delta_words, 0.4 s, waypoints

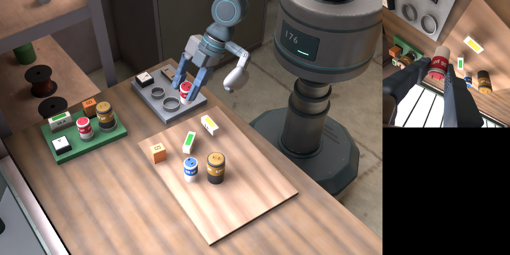R -28 794 839, -41 88 -24, 74 17 -65, 34. Camera 944, -2 74 67, 100 3 0

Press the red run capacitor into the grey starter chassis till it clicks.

R left 94 down 37 away 110 tipnear 13 cw 17 tipleft 2 close 34
